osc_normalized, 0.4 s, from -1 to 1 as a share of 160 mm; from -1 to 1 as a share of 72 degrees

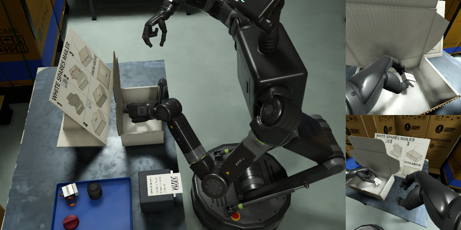R 413 -286 961, 0 58 -82, 100 0 0, 29, tips 15 25 124, 24 69 125, 6 69 125, -10 40 66, -21 39 60. L 507 -54 820, 6 -64 -77, -100 0 -7, 21, tips 15 -30 124, 23 -66 125, 6 -66 125, -10 -43 56, -22 -42 51. Base. Camera 467 879 1852, -7 -65 -76, -99 10 0

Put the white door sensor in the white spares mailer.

[0.000, 0.000, 0.000, 0.000, 0.000, 0.000, 0.38, 0.000, 0.000, 0.000, 0.000, 0.000, 0.000, 0.000, 0.000, 0.000, 0.000, 0.000, 0.000, 0.000, 0.000, 0.000, -0.002, -0.091, -0.107, -0.068, 0.008, -0.001, 0.86, 0.000, 0.000, 0.000, 0.000, 0.000, 0.000, 0.000, 0.000, 0.000, 0.000, 0.000, 0.000, 0.000, 0.000, 0.000, 0.000, 0.000, 0.000]
